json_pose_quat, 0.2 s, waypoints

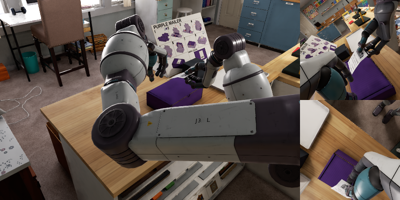R 654 -87 165, 94 4 -34, -34 -1 -94, 0, tips 21 49 152, 29 64 153, 6 65 153. L 741 27 170, 1 0 -100, -8 100 0, 30, tips 21 -32 153, 30 -83 155, 6 -83 154. Base. Camera 105 647 652, 61 -56 -57, -68 -74 0
{"right": {"position": [0.654, -0.087, 0.165], "rotation": [0.413, -0.590, 0.568, -0.398], "gripper": 0.000, "thumb": [0.021, 0.049, 0.152], "index": [0.029, 0.064, 0.153], "middle": [0.006, 0.065, 0.153]}, "left": {"position": [0.741, 0.027, 0.170], "rotation": [0.003, -0.039, 0.999, 0.000], "gripper": 0.030, "thumb": [0.021, -0.032, 0.153], "index": [0.030, -0.083, 0.155], "middle": [0.006, -0.083, 0.154]}, "base": [0.000, 0.000, 0.000]}

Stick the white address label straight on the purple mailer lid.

{"right": {"position": [0.656, -0.089, 0.165], "rotation": [0.417, -0.589, 0.566, -0.398], "thumb": [0.023, 0.068, 0.145], "index": [0.029, 0.052, 0.148], "middle": [0.006, 0.060, 0.151]}, "left": {"position": [0.742, 0.026, 0.171], "rotation": [0.003, -0.043, 0.999, 0.000], "thumb": [0.022, -0.032, 0.153], "middle": [0.006, -0.083, 0.155]}}
